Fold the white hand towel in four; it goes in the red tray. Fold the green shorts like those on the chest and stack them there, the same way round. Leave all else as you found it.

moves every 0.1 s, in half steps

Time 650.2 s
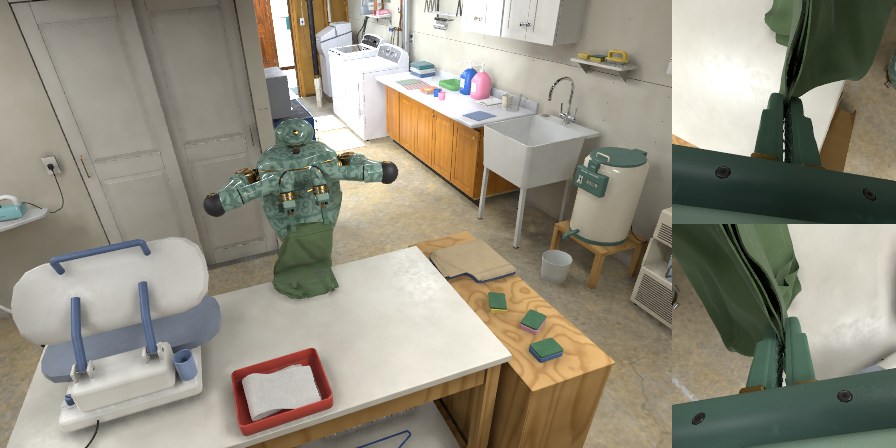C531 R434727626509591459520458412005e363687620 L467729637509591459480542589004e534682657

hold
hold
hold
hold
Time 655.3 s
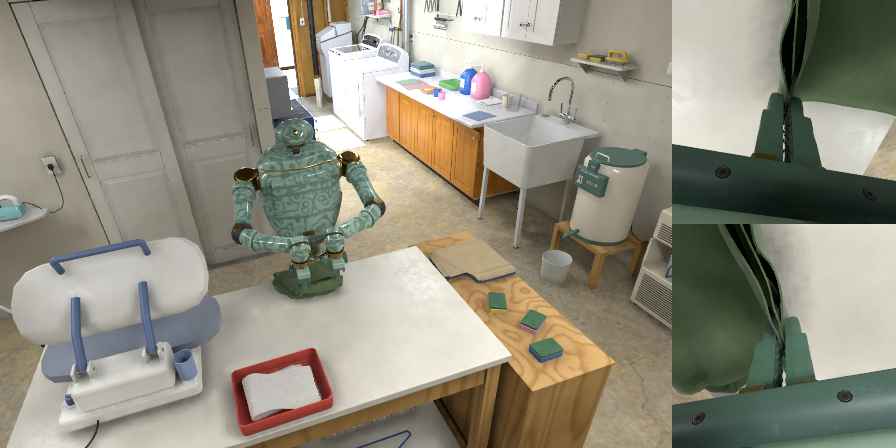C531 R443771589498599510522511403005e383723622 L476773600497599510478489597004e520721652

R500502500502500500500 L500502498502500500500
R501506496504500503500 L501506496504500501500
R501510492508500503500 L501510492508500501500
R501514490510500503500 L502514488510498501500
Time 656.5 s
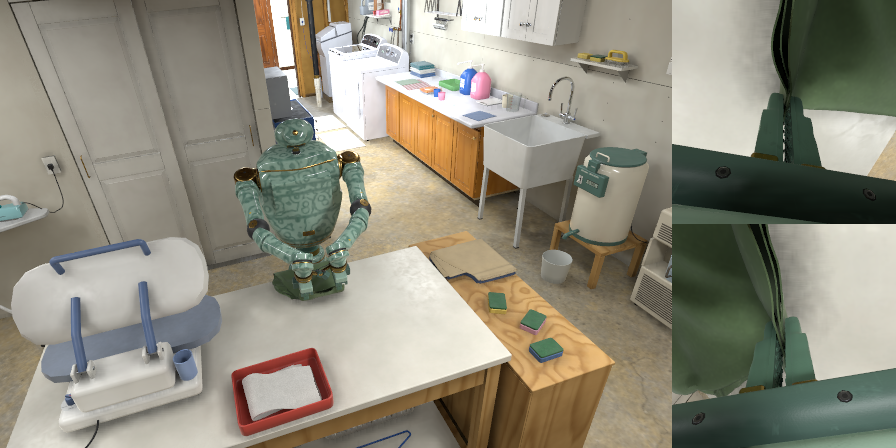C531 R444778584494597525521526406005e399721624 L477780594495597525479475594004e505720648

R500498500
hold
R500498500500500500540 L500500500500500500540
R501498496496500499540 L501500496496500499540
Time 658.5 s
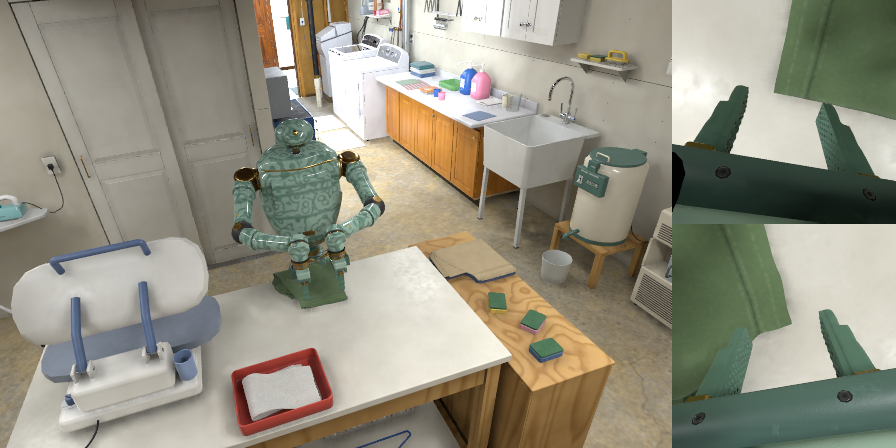C531 R445769577502600492522492403060e384721622 L479771588502600492479508597060e520719651

R481462550469500494500 L512464558469500494500
R479470560469500492500 L514472569471500494500
R477476563471500492500 L514478571471500494500
R477482563473500492500 L512486572471500494500
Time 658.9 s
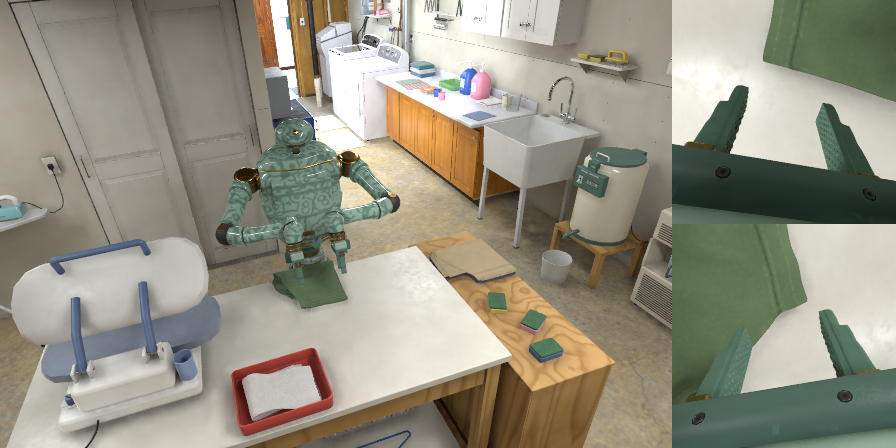C531 R440762590508594466521465409060e367723623 L482763603508593465480536591060e537720660

R477488563471500494500 L512492572471500494500
R477492563469500494500 L510496570471500492500e537518536
R477496563469500494500 L507498568469500492500
R477498561469500494500 L505500565467500491500
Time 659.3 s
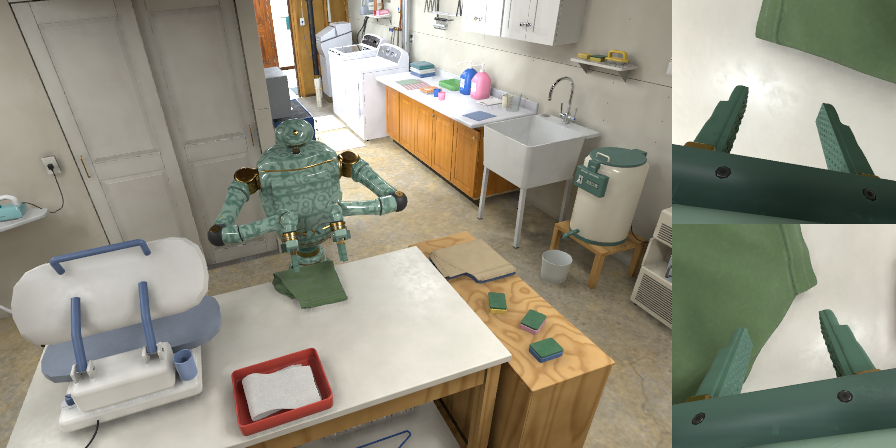C531 R435761603513583445518444419060e357725626 L484762618512582444482557580060e546723668

R479500560467500493500 L503502565469500492500
R483500550473500494500 L501502553475500494500
R487502535482502495500 L499502536480500495500
R493502517490502497500 L499502520
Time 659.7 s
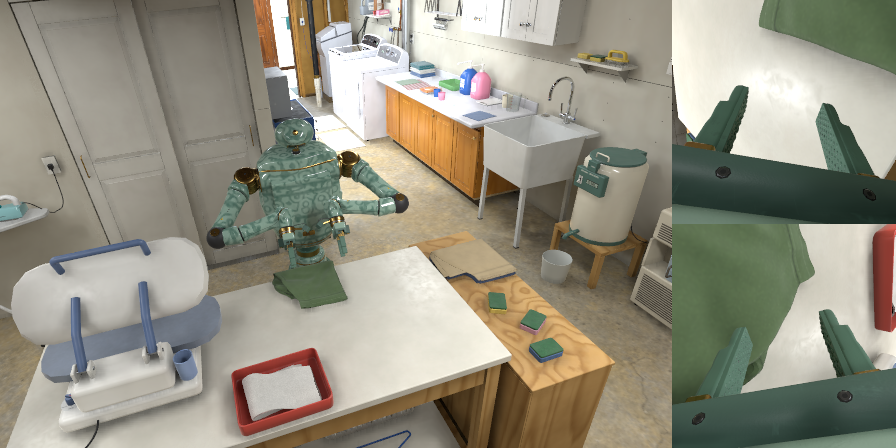C531 R431761613516571431515430430060e354730629 L484762628515571431485571569060e548728672

hold
L500502500500500500500
hold
hold
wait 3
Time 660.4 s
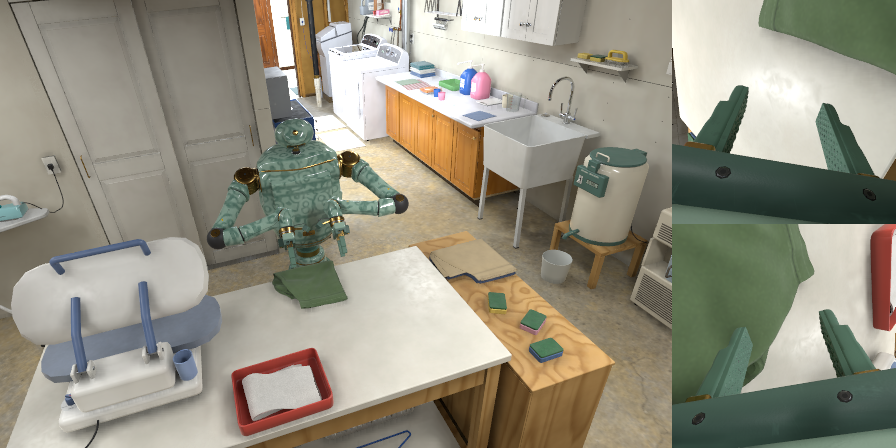C531 R431761613516571431515429431060e354731629 L484763628515571431485571569060e548728672

R500500500 L500500500
hold
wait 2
B497499500
B489494500
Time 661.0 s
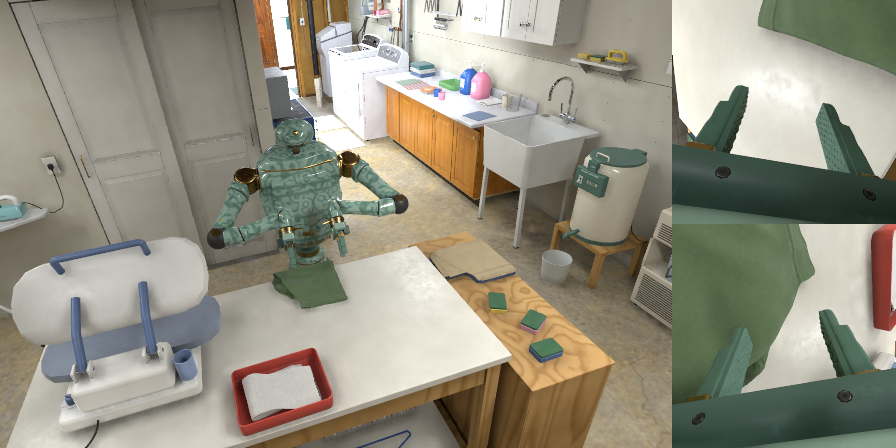C531 R431761613515571431515429431060e354731630 L484763628515571431485571569060e547729673

B477488499
B467483499
B459479499
B456477499
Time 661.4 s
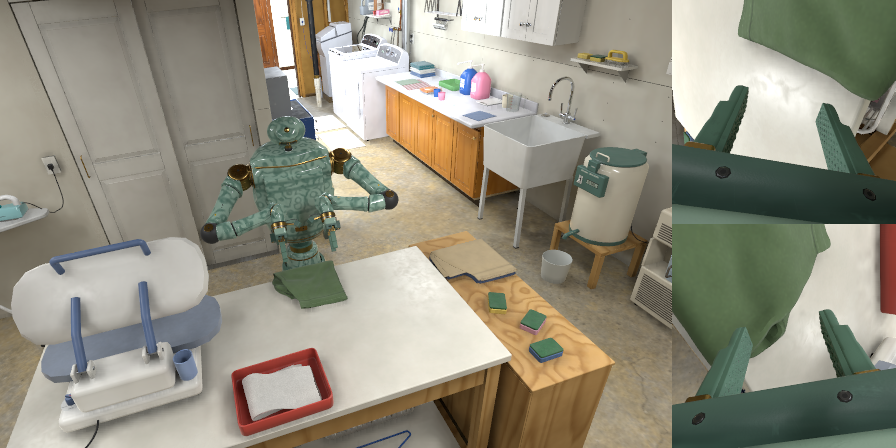C531 R420761626515571431515429431060e344731641 L472763641515571431485571569060e538728684

B456478499
B460480499
R500500500 L502500500 B468484499
B479489500
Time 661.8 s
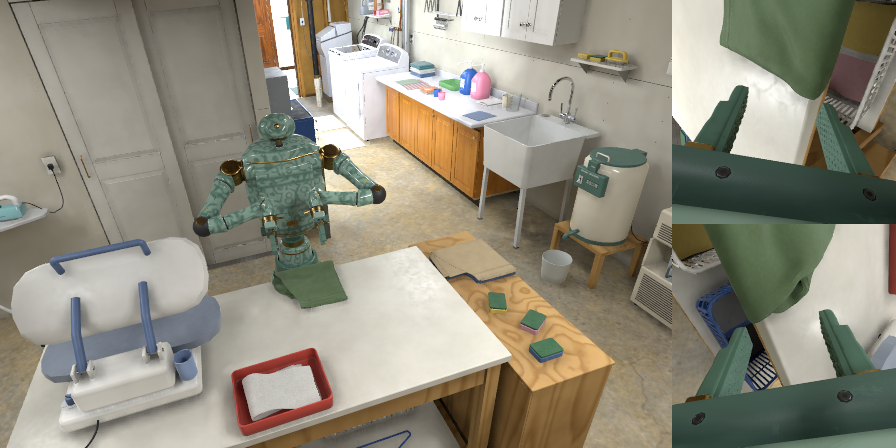C531 R409761639515570431514429431060e332731656 L462762654515570430486571569060e526729698

hold
hold
hold
hold
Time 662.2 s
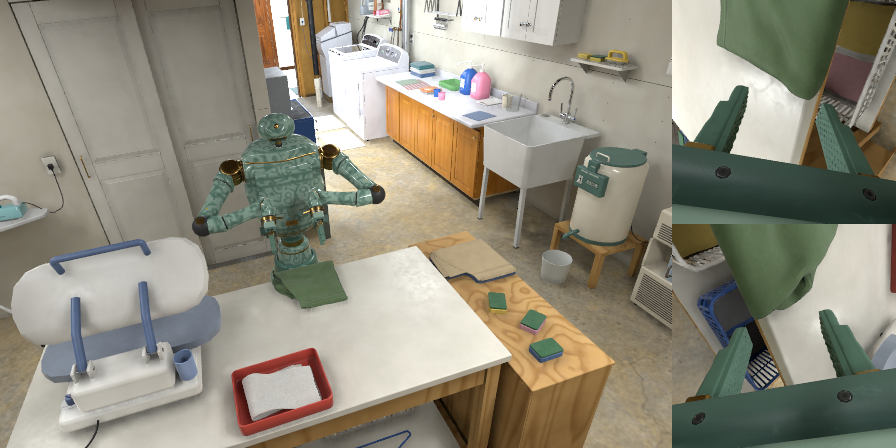C531 R408761640515571431515429431060e330731658 L461763655515571431485571569060e524729700

hold
hold
hold
R502506500496500499520 L500506500496500499520
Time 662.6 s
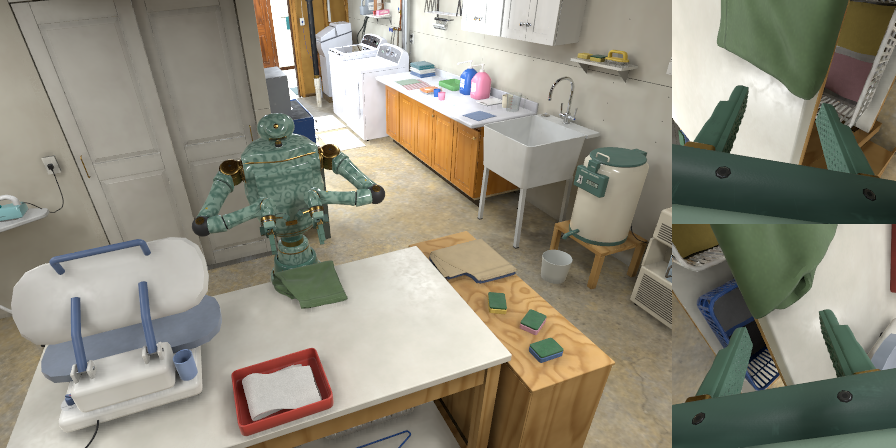C531 R408761640515571431515429431060e330731658 L460763655515571431485571569060e524728700

R502514500490500499500 L498514500490500499500
R506526501486500498500 L498526500486498498500
R508534501484500496500 L496532497482498495500
R506536501482498495500 L496536497482500495500
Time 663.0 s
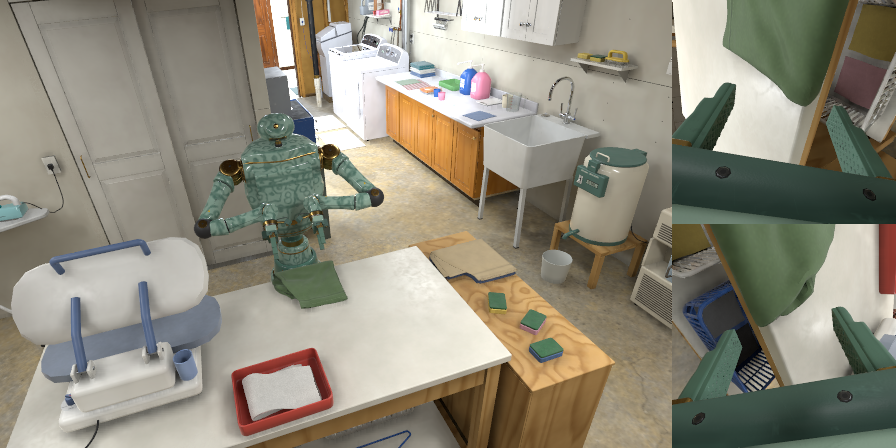C531 R409767640517563424513422439080e331735660 L460769655517562424487578561080e523733702

R504534501480498495500 L496536497482500497500
R504534501480498495500 L498536498482500497500
R502536498482500495500 L500536498482500495500
R500536498484500498500 L501536496482500495500e492514503
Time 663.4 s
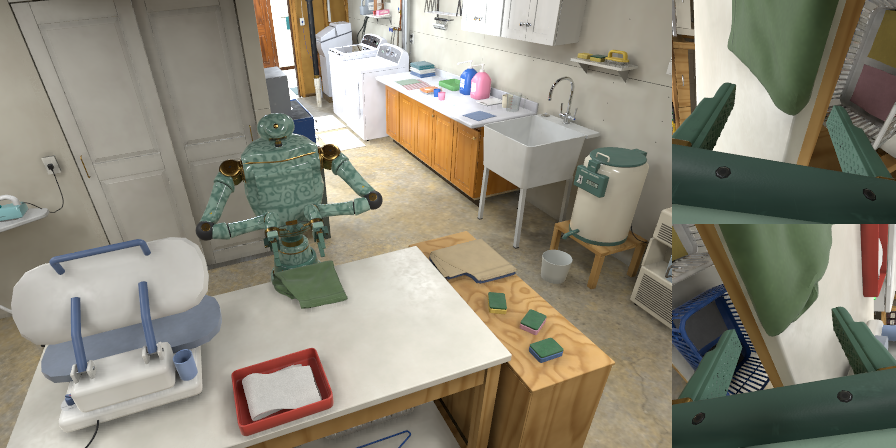C531 R410775639518551416511414450080e331739662 L460777654519551416489586550080e522738704

R500536498484500498500 L501536496482500497500e490510501
R503534492484500496500 L503534492484500498500e490510499
R504532488484498496500 L504530486486500496500
R505520477490498499500 L506518475490500497500
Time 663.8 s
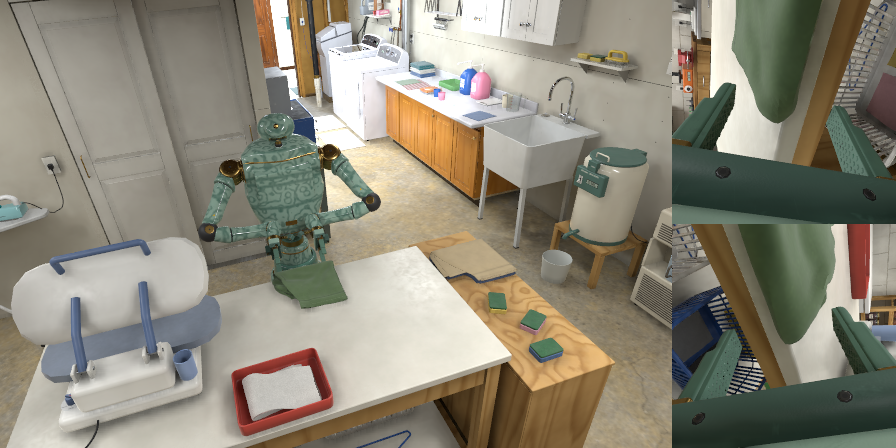C531 R410782638520542411509409459080e333742664 L460783652520542411491591541080e519740703

R507508467494500499500e510484485 L507506467494500499500
R508502461 L509502463
R509500463 L509500463
R506498469 L506498469
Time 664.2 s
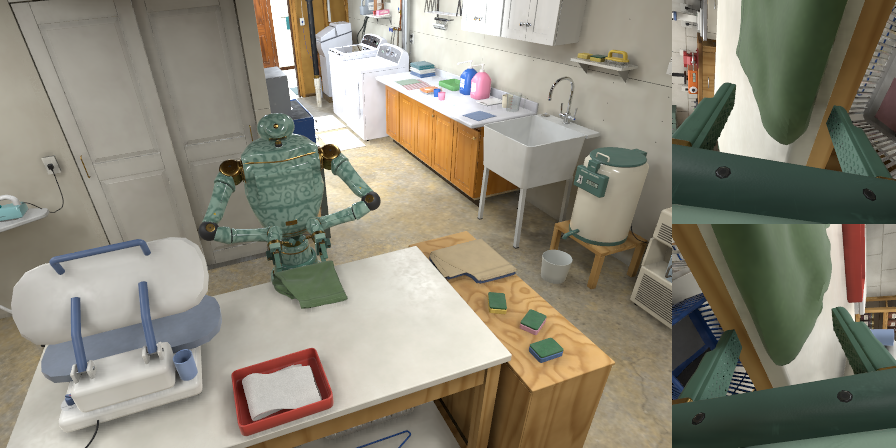C531 R412783629520539410509408462080e335739661 L462784643520539410491592538080e519738701

R505498479 L505498479
R502498488 L504498488
hold
hold
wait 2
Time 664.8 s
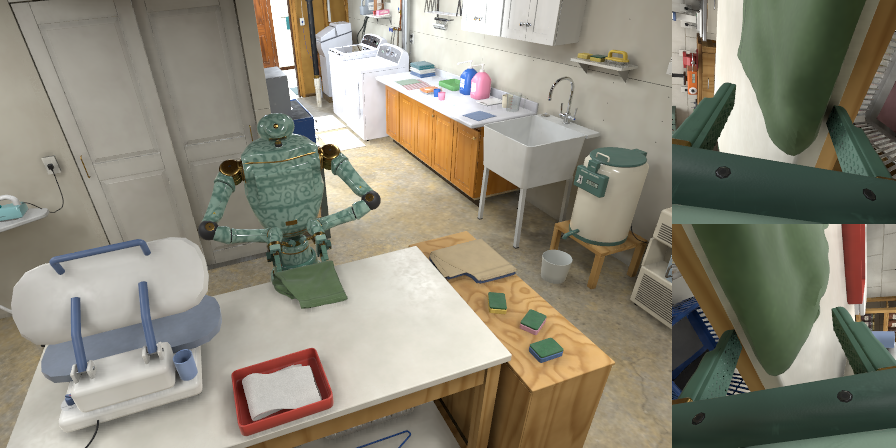C531 R412783626520539410509408462080e335738660 L463784641520539410491592538080e519736699

hold
R499500504 L497500504
hold
R500498502
hold
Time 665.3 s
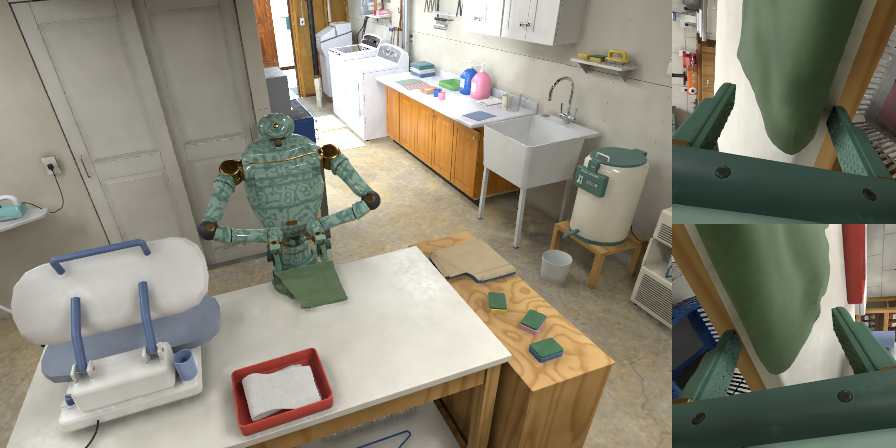C531 R412783627520539410509408462080e335738660 L462784642520539410491592538080e519736700

hold
R500498502500500500470 L500496500500500500470e499494496
R500496502 L500494500e499494496
R500494500 L500492502e500496498
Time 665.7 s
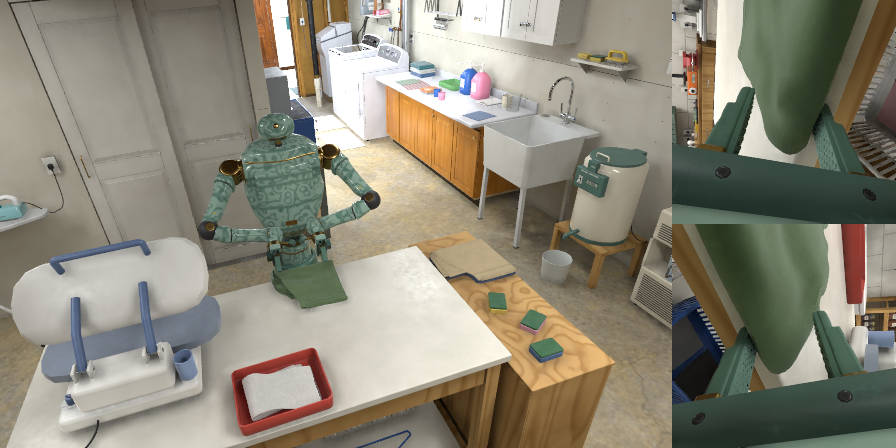C531 R412782627520539410509408462050e335738660 L462784642520539410491592538050e519736699

R500492500 L502492500498500500500
R500492500 L502492500
R500492502 L500492500
R500492502 L498492502
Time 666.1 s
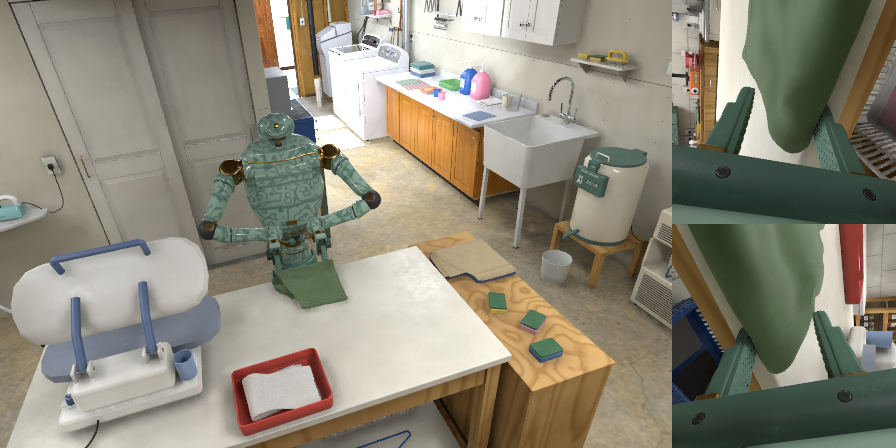C531 R412781627520539410509408462050e335737660 L463782641520539410491592538050e519735699

R498494500 L500494502
hold
R500498500 L500498500
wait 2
R500500500500500500478 L500500498500500500478
